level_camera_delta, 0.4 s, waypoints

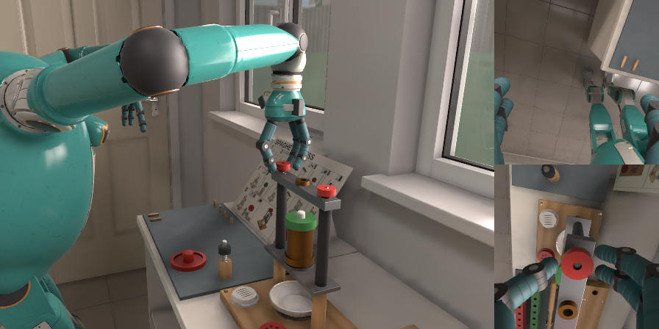R 74 214 792, -1 100 -1, 81 1 58, 37, tips 0 -27 145, 12 27 146, -12 26 146. L -374 234 1345, 0 100 0, 57 0 -82, 126, tips 0 75 145, 12 -74 147, -12 -74 147. Base. Camera 521, 0 27 96, 100 -1 0

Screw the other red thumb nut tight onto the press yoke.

R500500500500495500496t500503500i500497500m500496500 L500500500 B500500500
